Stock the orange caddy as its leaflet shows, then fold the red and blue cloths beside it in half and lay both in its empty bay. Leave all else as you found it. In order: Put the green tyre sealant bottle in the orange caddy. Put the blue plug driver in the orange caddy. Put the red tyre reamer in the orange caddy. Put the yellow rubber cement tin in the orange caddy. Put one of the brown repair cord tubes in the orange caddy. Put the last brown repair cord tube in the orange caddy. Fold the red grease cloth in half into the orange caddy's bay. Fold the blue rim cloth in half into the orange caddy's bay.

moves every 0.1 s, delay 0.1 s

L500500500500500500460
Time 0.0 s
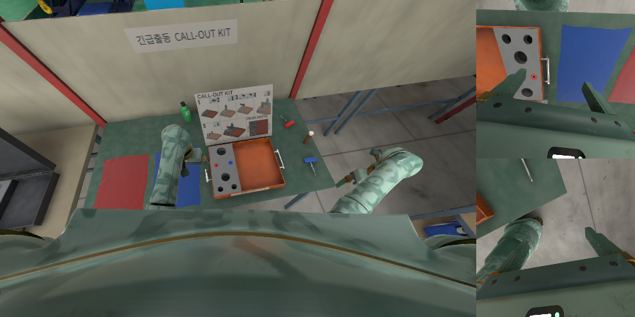C562 R615657305500600500600500498110e559607259 L449653325500600500400500501110e441609253 E501562

L496498501500503500460
L489496503500507500460
L477492506500516500473
L463489509500526500500
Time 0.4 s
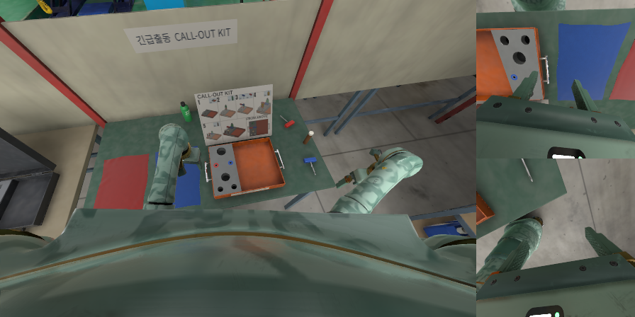C562 R615657306500600500600500497110e559607260 L444652326500600500401500513049e437609255 E501562

L453486511500533500500
L447485513500536500500
L445487513499538500500
L445491514499538500500
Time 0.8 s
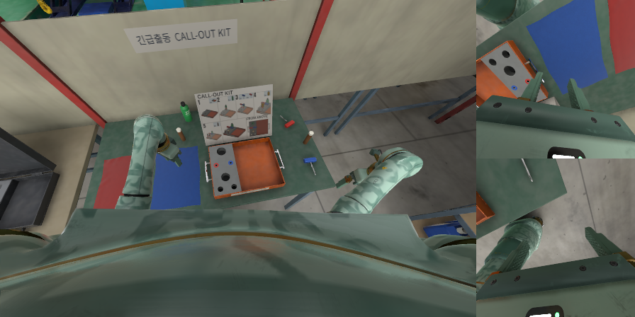C562 R615657306500600500600500497110e559607260 L423646331500600500420500560049e420606260 E501562

L445498513500538500500
L445504513500538500500
L446508513500537500500
L449509513500535500500
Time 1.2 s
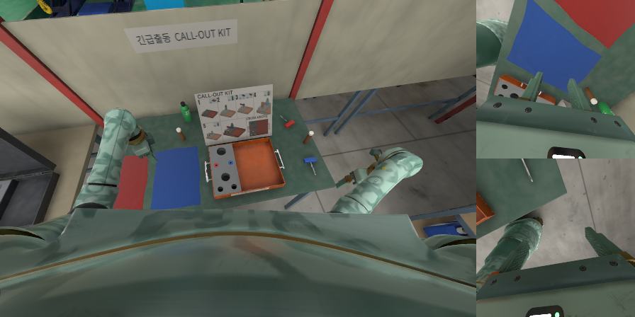C562 R615657306500600500600500497110e559607260 L401647337500600499462501593049e402598265 E501562

L459507510501528500500
L472504507501519500500
L485502503501511500500
hold
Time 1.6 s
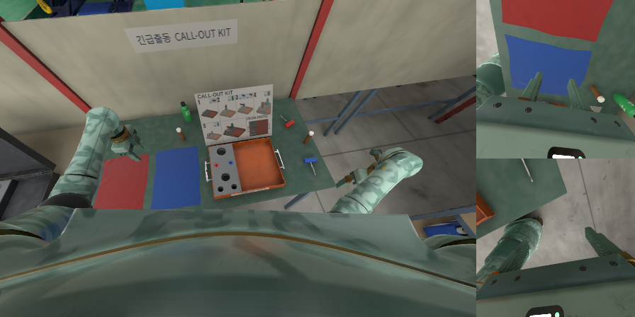C562 R615657306500600500600500497110e559607259 L388649340500600500492500600049e395593268 E501562

hold
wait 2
L500500500
hold
R501499498500499499500
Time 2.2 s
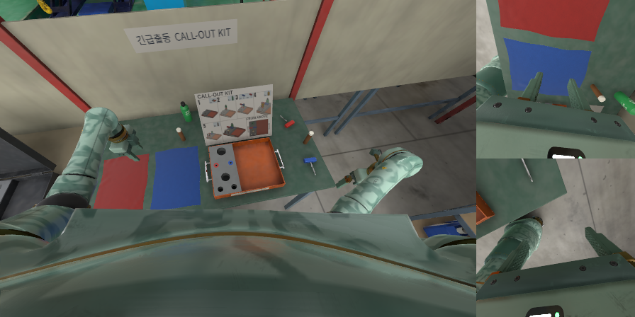C562 R615657306500600500600500497110e559607260 L387650340500600500492500600049e395593268 E501562

R504500496499496498500
R507500493498492496500
R511500490497488494500
R515499487496484492500
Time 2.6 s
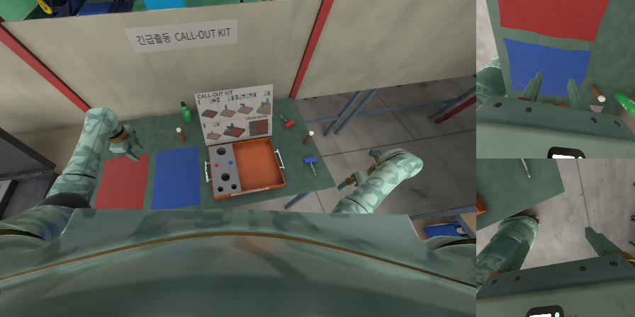C562 R618657303505600498600495508110e559608257 L388650340500600500492500600049e395593268 E501562

R518498484494480490500e501503487
R521497482492475488500e501503485
R523495481490471487500e502503481
R525493481488467486500e504503477
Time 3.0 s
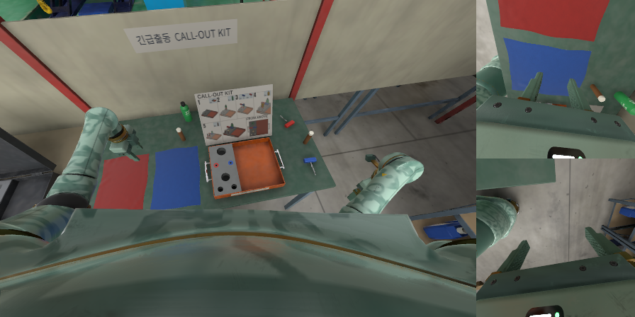C562 R627656296523597492589482543110e561609250 L388650340500600500492500600049e395593268 E501562

R526490481485464485500e504503474
R526487481482460484500e504503471
R526484483478457483500e504502469
R524481486474454483500e505500467
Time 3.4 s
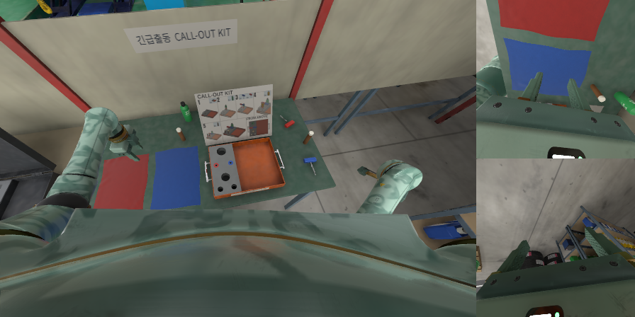C562 R637651288550586489546484587110e562610239 L388650340500600500492500600049e395593268 E501562

R521478489471453482500e505498465
R517477493467451482500e505496463
R511476498464449481500e505494461
R504475503460448480500e506491459
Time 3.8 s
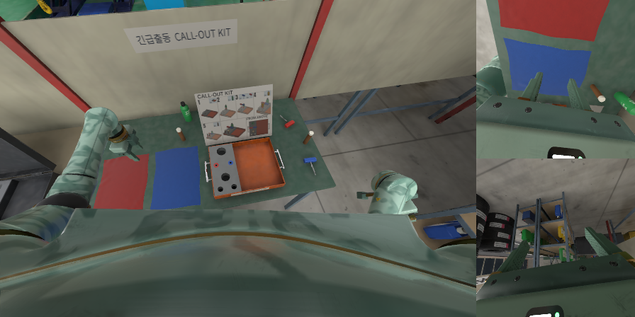C562 R644641286575566499478526594110e565609224 L387650340500600500492500600049e395593268 E501562

R496476507458447478500e506488458
R488477512456447476500e507486458
R477479517454445473500e508483458
R463482525453441468500e510479458
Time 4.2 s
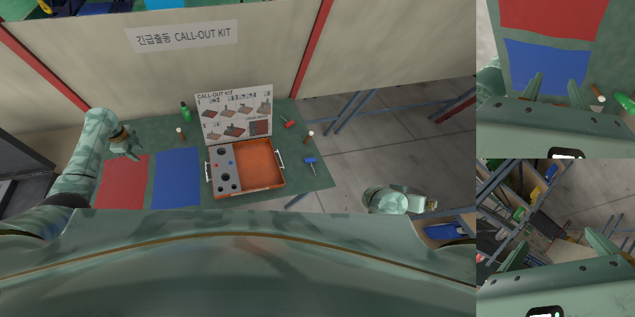C562 R639632290585545527448582523110e568603207 L388650340500600500492500600049e395593268 E501562

R449487535459439465500e514478463
R440496545475442469500e518482476
R438505553493449481500e521491493 L500500500
R442512558506458497500e524499510
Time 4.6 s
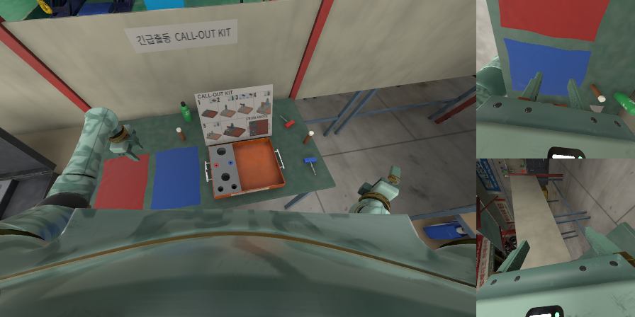C562 R616630308560531574498593463110e575597197 L388650340500600500492500600049e395593268 E501562

R448515558513465511500e526505524
R456517554513471522500e527507531
R464517547509475527500e526507535
R470515541504477529500
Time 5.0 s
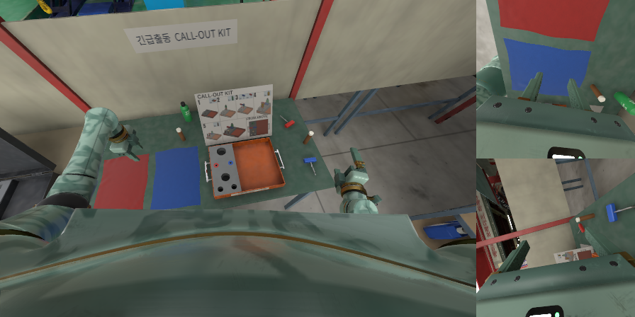C562 R597637330516525595489597476110e584600209 L387650340500600500492500600049e395593268 E501562

R473513536500477528500e527502539
R473511532495476524500e527499541
R471510528490473517500e529495544
R470506521488468505500e532489546
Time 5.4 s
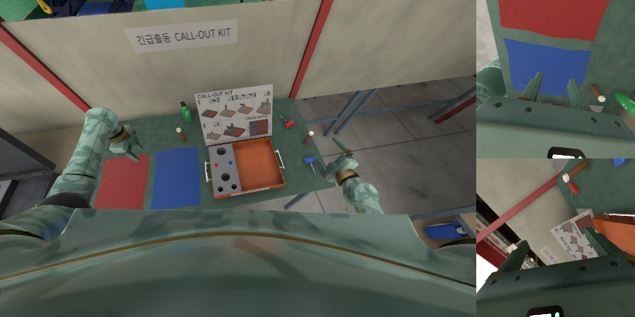C562 R585642343474529592469588464110e594600225 L387650340500600500492500600049e395593268 E501562

R470503512490463491500e533484544
R473502501494458476500e534479542
R480504490499452463500e534474539
R492506480504446455500e533469535
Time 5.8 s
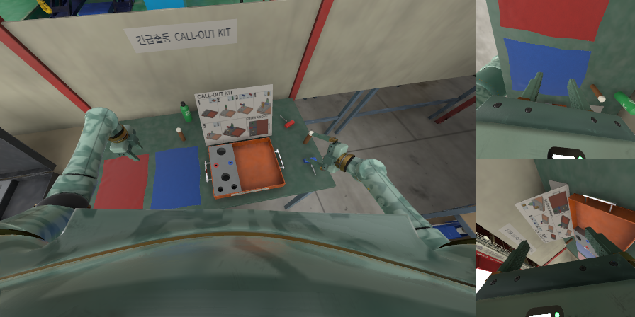C562 R573643344441551562523585452110e607592241 L387650340500600500492500600049e395593268 E501562

R508508473508444453500e530467530
R524509471508445454500e527466524
R535507472506449458500e523467519
R543504474504454463500e520470515
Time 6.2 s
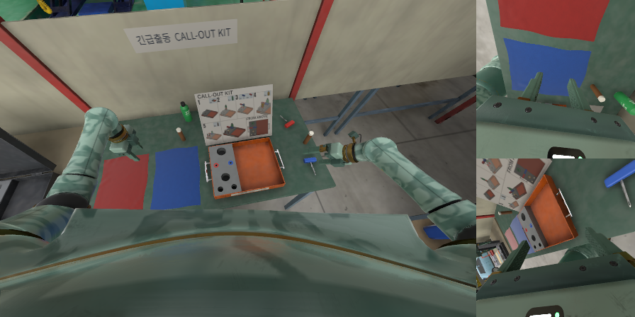C562 R580648332453585524588547506110e618579251 L387650340500600500492500600049e395593268 E501562

R547500477501459468500e517472511
R547496481499464472500e513476508
R545493485498471476500e511479506
R539493488497477481500e509482504
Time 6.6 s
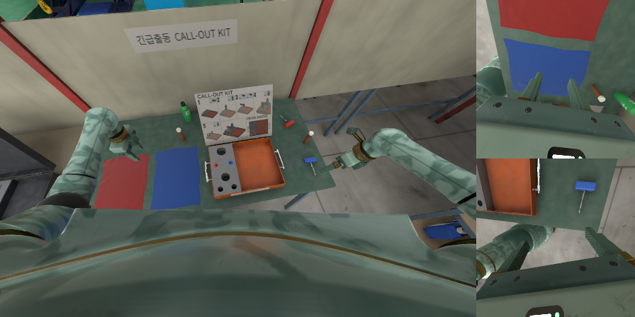C562 R599647323483598506584511554110e624569254 L387650340500600500492500600049e395593268 E501562

R532493491497482485500e506486503
R524493493497487489500e504490502
R515496496498492493500
R507498498
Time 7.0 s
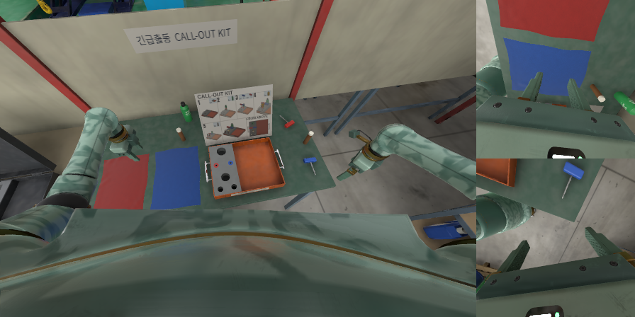C562 R609645320499600500572501569110e626564254 L387650340500600500492500600049e395593268 E501562

hold
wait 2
R499499500
hold
R500499500e501501501 Le501505500
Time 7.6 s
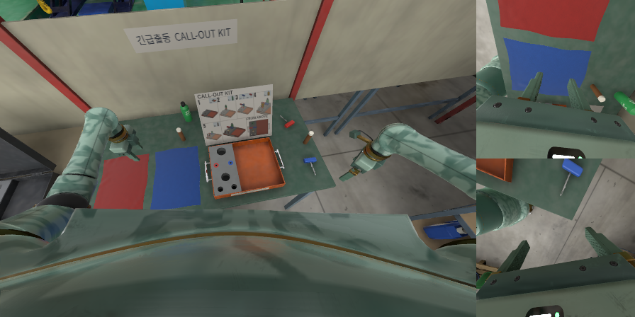C562 R610645319500600500572500570110e626564254 L387650340500600500492500600049e395593268 E501562

Re502502500
Re502503500 Le500508500
Re502503500 L500498500e498507500
Re503504500 Le498509500
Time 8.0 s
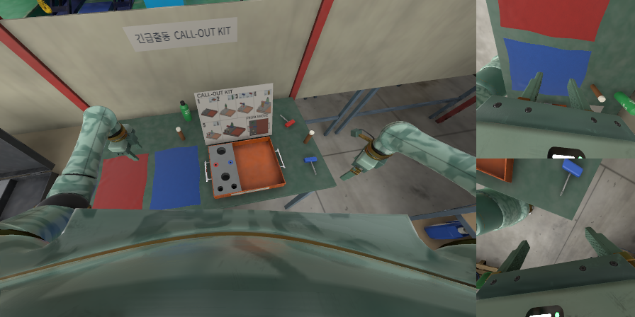C562 R610642319500600500572500570110e627563254 L387647340500600500492500600049e395594268 E501562

R500499500e503505499 Le498510501
Re503506499 Le498511501
Re504506499 Le497512501
Re504506499 Le496513501
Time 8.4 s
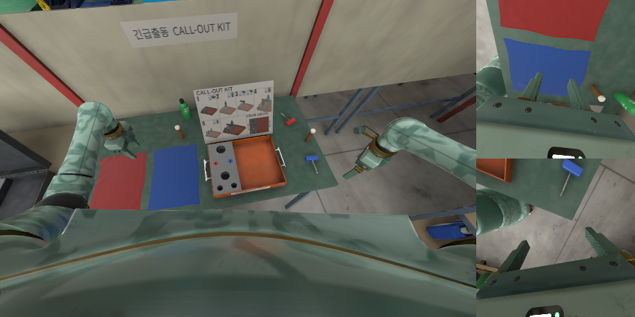C562 R610637319500600500572500570110e628560253 L387642340500600500492500600049e394593268 E501562

Re504507499 Le496514502
R501499500e504508499 Le496515503
Re504508499 L500499500e495515503
Re504509499 Le494515503
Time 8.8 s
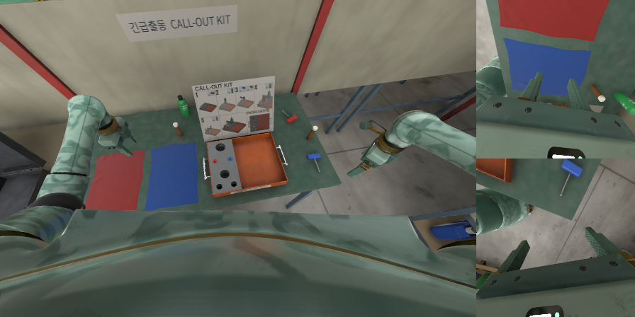C562 R610630319500600500572500570110e630556252 L388635339500600500492500600049e392592268 E501562

Re504509499 Le493515504
Re504510499 Le492515504
Re504510499 Le490513504
Re503510500 Le489512504
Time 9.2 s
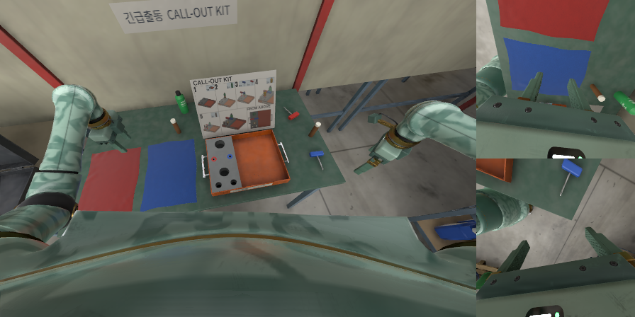C562 R610621317499600500572500569110e632551250 L388626338500600500492500600049e389589268 E501562

Re503510500 L499499500e488510504
Re503510500 Le487509504
R501499500e503510500 Le485507504
Re502511500 L500500500e484506503
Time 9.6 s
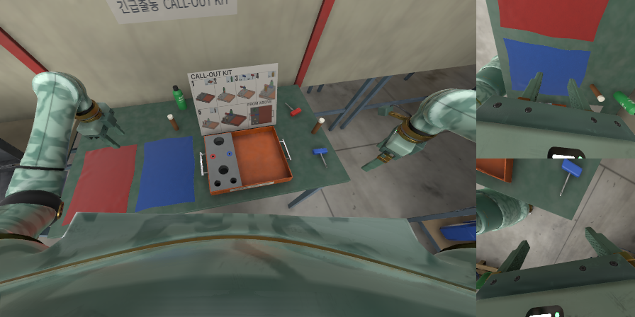C562 R610612316499600500572500570110e633546249 L387617337500600500492500600049e384584268 E501562

Re502512500 Le484504503
R500500500500500499500e502512500 Le485503503
Re502511500 Le485503503
Re502511500 Le486503503
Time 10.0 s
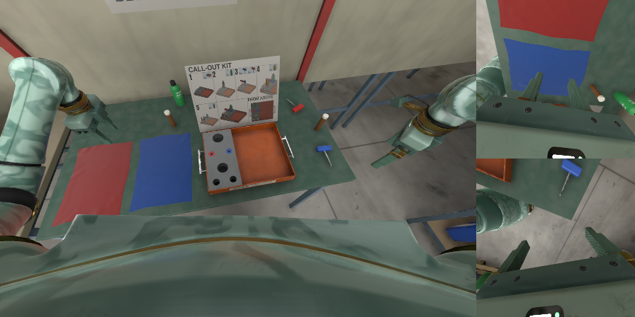C562 R610603314500600501572499569110e634541247 L387608335500600500492500600049e377577267 E501562

Re501512500 Le487502503
Re501512500 Le488502503
R501500499e501512500 Le488502503
Re501512500 Le489502504
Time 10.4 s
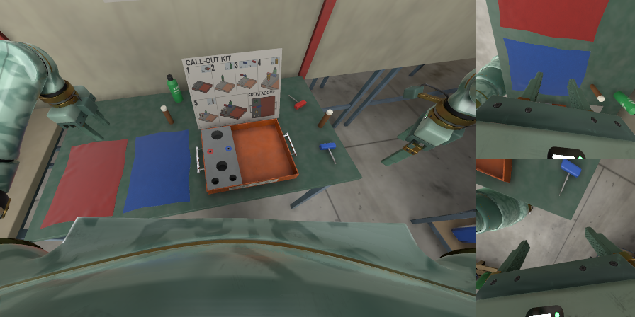C562 R610594312500600500572499570110e634537244 L387599333500600500492500600049e372569266 E501562

Re501512501 Le490502504
R500500500e501513501 Le491502503
R500501500e500514501 Le491503503
Re500514502 Le492503504
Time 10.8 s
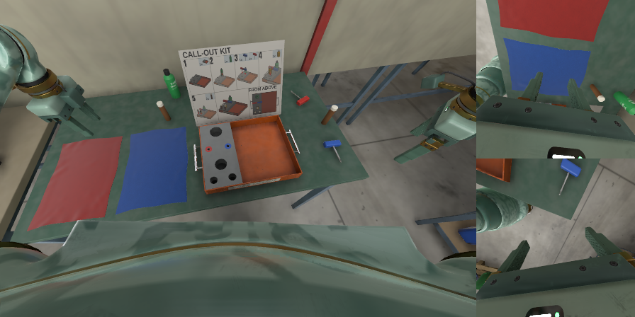C562 R609585309500600500572499570110e635533242 L387590330500600500493500600049e368561265 E501562

Re500515502 L500500500e492503504
Re500514502 L500500500e493503503
Re500513502 Le495503503
Re500511502 Le496503502
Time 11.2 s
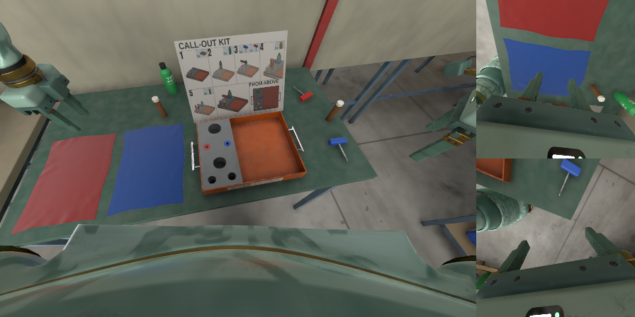C562 R609576306500600500572499570110e635530239 L387581327500600500493500600049e365553264 E501562

R501501500e500509502 Le497503502
Re500508502 L500501500e497503502
Le498502502
hold
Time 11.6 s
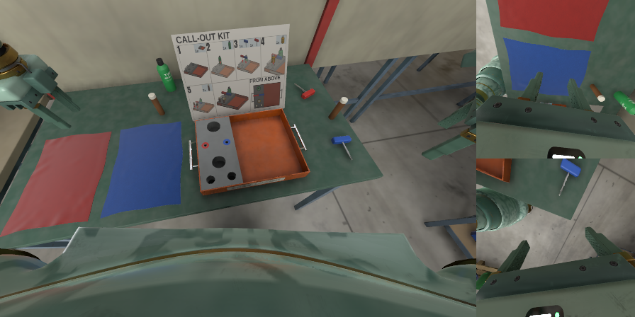C562 R610571305500600500572500570110e635528238 L387576325500600500493500600049e364549262 E501562

R500500499e500505501 Le499502501
hold
hold
hold
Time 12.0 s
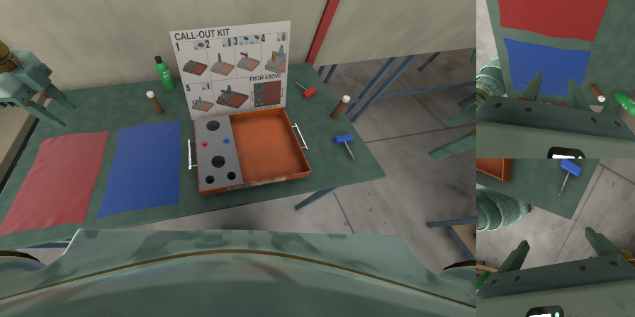C562 R610569304500600500572500570110e635527237 L387574324500600500493500600049e363548262 E501562

hold
B500500499
B502503491
B505507477
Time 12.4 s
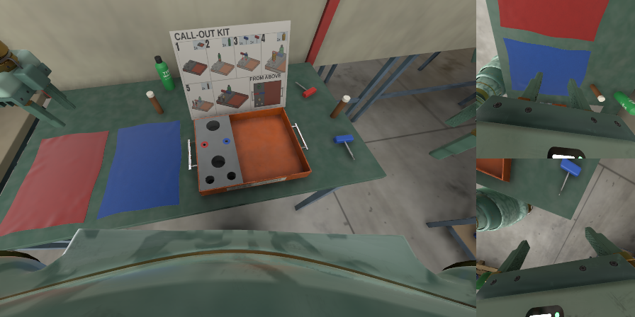C562 R610569304500600500572500570110e634527237 L387574324500600500493500600049e363548263 E501562

B508512460
B511516446
B514519435
B516521430
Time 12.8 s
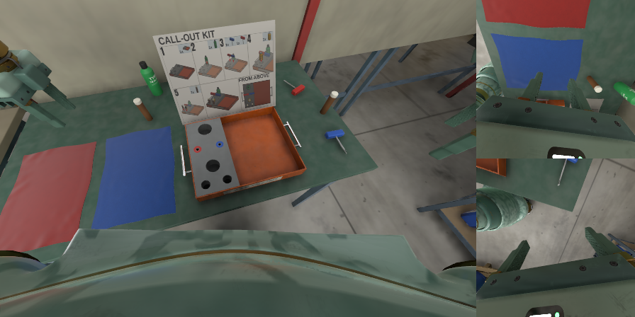C562 R610569304500600500572500570110e634527235 L387574324500600500493500600049e363548266 E501562

B516522428
B515520432
B513518440
B510515452
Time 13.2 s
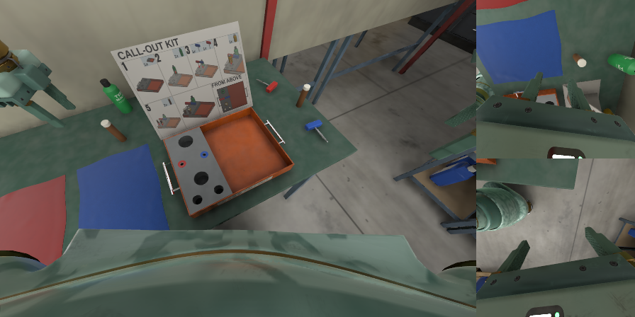C562 R610569304500600500572500570110e634527235 L387575324500600500493500600049e364548265 E501562

B507510467
B503504485
hold
hold
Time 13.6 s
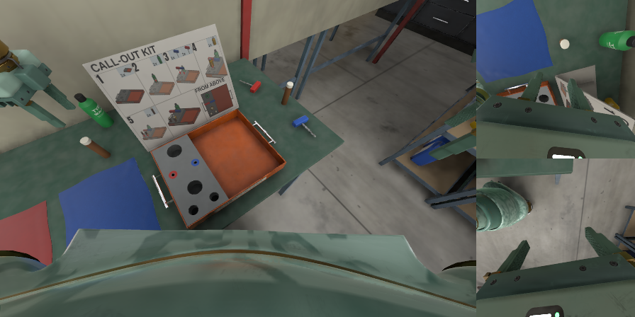C562 R610570304500600500572500570110e635527237 L387575324500600500493500600049e364548262 E501562

hold
hold
hold
hold
